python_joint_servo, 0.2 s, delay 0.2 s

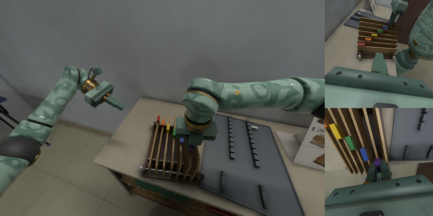R joints 103 31 -91 124 -125 112 -116, 380 -100 960, 1 -5 -100, -13 -99 5, 12. L joints 64 33 -30 74 157 -129 -24, 527 175 1009, -27 -82 -50, -95 31 1, 0. Torso joints 280. Base. Head 0 42. Camera 173 1 1322, 74 0 -67, 0 -100 0
right.servo_j([1.796, 0.545, -1.594, 2.166, -2.178, 1.956, -2.028])
right.gripper.move(0.012)
left.servo_j([1.120, 0.578, -0.530, 1.287, 2.742, -2.256, -0.423])
left.gripper.move(0.000)
torso.move(0.280)
base.move(0.000, 0.000, 0.000)
head.move(0.001, 0.734)

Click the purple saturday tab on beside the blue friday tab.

right.servo_j([1.758, 0.560, -1.571, 2.167, -2.167, 1.914, -2.019])
right.gripper.move(0.000)
left.servo_j([1.120, 0.579, -0.530, 1.291, 2.741, -2.255, -0.421])
head.move(0.002, 0.736)
